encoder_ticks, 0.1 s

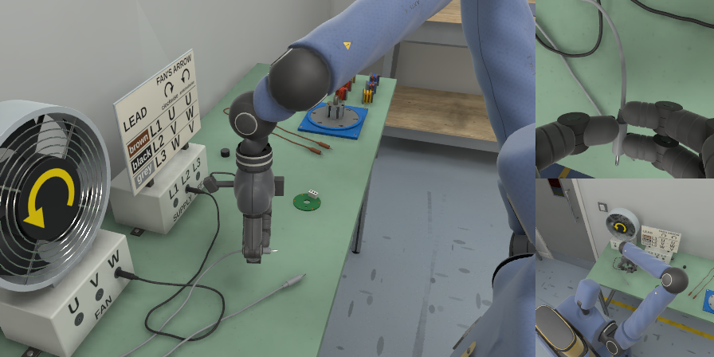R joints 150 17 -114 119 -49 48 -105, 518 72 929, -5 8 -100, 57 -82 -9, 2, tips 0 -16 158, 15 7 160, -15 9 160. Torso joints 322. Base. Camera 121 551 1517, 50 -65 -57, -80 -60 -1
3749,2243,754,3406,1491,2596,857,2,0,-16,158,15,7,160,-15,9,160,322,0,0,2048

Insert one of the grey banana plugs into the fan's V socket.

3740,2231,785,3381,1457,2592,1060,0,0,6,142,15,-11,147,-15,-11,146,322,0,0,2048
